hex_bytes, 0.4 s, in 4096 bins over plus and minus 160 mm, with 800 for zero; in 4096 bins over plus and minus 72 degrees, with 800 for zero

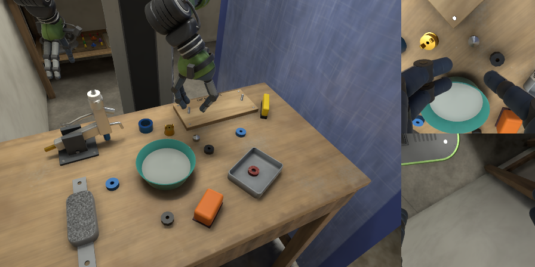R -424 457 756, 0 98 -18, 3 -18 -98, 126, tips 0 -75 146, 12 74 147, -12 74 147. L 8 423 543, 0 100 0, 93 1 -37, 33, tips 0 25 146, 12 -25 147, -12 -24 147. Camera 563, 4 70 71, 100 -6 0

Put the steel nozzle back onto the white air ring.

80080080080080080000080080080080080080080080080081782DAE58028007C2BE2800800800800800800800800800
